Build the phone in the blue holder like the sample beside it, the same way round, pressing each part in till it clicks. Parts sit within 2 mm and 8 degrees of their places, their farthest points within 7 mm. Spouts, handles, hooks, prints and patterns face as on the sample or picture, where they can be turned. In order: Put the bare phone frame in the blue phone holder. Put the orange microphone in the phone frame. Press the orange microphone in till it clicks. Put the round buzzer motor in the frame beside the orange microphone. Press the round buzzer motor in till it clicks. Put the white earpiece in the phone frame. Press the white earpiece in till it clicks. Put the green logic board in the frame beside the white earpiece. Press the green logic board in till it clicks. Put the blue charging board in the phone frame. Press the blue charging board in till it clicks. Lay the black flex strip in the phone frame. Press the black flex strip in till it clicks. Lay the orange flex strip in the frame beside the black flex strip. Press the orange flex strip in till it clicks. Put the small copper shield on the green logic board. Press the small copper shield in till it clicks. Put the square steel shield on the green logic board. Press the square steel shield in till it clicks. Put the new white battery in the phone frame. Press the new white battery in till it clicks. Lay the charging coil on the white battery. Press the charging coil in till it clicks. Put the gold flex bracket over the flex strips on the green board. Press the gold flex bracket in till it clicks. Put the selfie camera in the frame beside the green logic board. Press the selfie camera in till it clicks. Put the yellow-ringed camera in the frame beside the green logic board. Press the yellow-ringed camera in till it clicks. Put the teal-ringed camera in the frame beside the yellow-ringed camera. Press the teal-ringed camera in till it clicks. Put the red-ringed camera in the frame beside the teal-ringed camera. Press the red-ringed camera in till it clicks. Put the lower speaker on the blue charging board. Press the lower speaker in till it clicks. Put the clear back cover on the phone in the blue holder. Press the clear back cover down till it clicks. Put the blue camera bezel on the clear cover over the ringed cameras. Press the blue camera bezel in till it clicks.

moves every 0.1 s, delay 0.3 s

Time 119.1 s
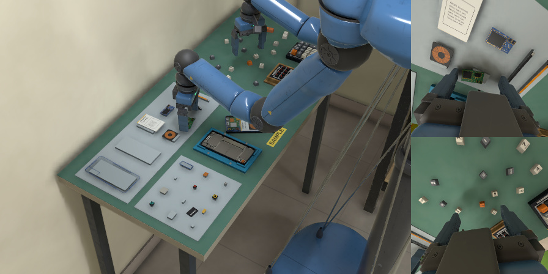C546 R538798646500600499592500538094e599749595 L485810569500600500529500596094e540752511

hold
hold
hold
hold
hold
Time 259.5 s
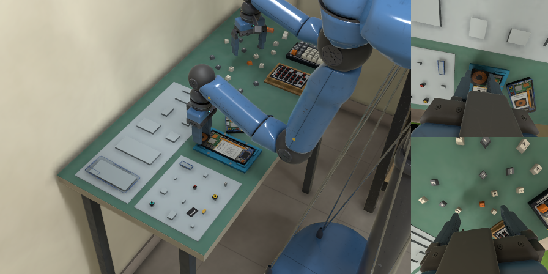C546 R538798646500600499592500538094e599749595 L498803541499600500555500584038e558761490

L520509492
L511509496
L504506499
L501504500
L500502500
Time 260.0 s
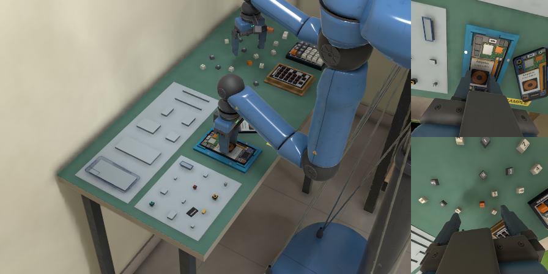C546 R538797646500600499592500538094e599749595 L516806533500600500555500584038e572763478

hold
hold
hold
hold
L500500500500500500507
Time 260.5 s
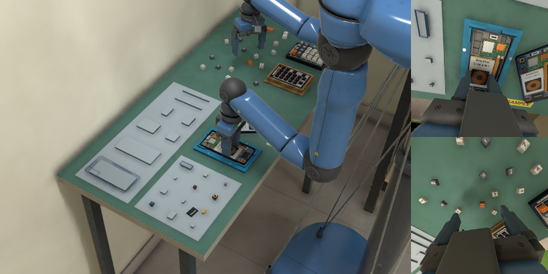C546 R538798646500600499592500538094e599749595 L517808533500600500555500584038e572763477

hold
hold
hold
hold
hold
hold
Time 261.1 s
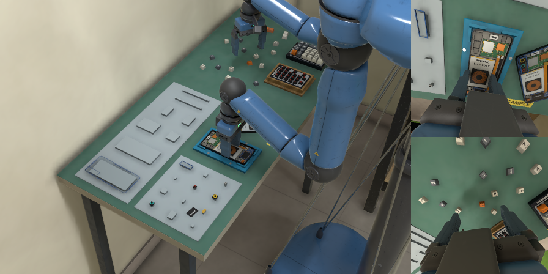C546 R538798646500600499592500538094e599749595 L517808533500600500555500584045e572763477

hold
L500498500
L500497500500500500473
hold
hold
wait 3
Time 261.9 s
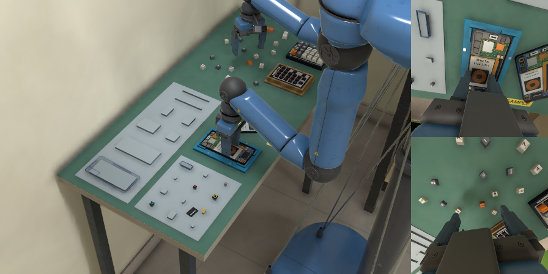C546 R538798646500600499592500538094e599749595 L517807533500600500555500584033e572763477

hold
L500501500
L500503500
L500506499
L501507499
L501510499
L501513499
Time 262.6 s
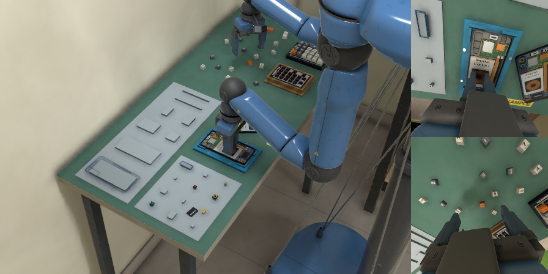C546 R538798646500600499592500538094e599749595 L517808533500600500555500584018e572763477

hold
hold
hold
L501514499500498499500
L501515499500497499500
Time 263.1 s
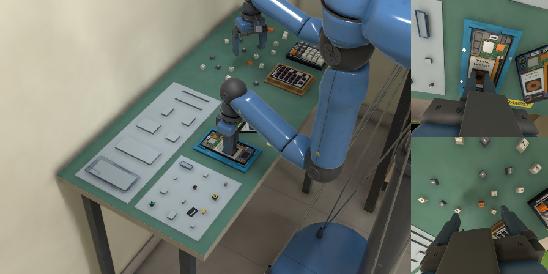C546 R538797645500600499592501538094e599749595 L517808533499600500555500584018e572763477

L501516498499501499500
L501517498499505499500
L501519498500503499500
L501520498500499499500
L501520498499498499500
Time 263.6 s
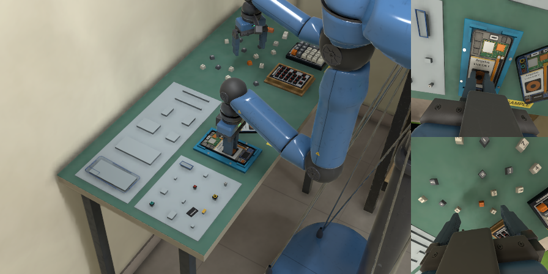C546 R538797645500600499592501538094e599749595 L517808533499600500555500584018e572763477

L501521498
L501520498
hold
hold
L501514498
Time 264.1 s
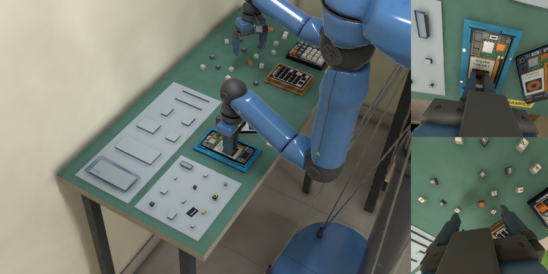C546 R538797645500600500592501538094e599749595 L517808533499600500555500583018e572763477

L501508498
L501502498
L501496497500499500503
L499490494500499500503
L497488489500500500504
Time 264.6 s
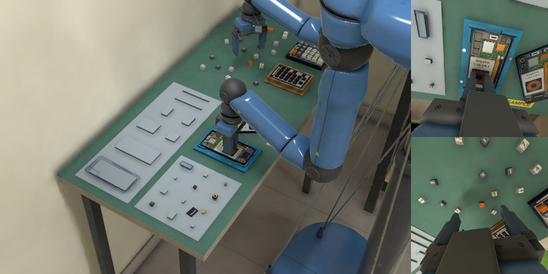C546 R538798646500600499592500538094e599749595 L517808533500600500555500583018e573763477

L494490480500500500500
L491493471500500500505
L487497464
L485500459500499500500
L485500456
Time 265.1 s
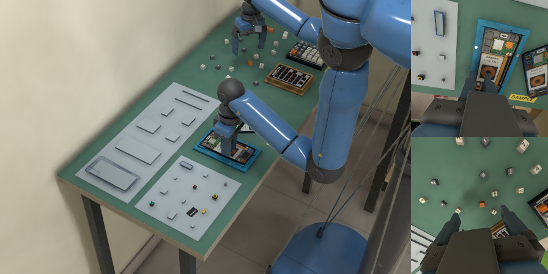C546 R538797646500600499592500538094e599749595 L515803526500600500555500584023e574763476

L486500456499500500504
L485500457
L485500457499499501500
L485500457
L485501458
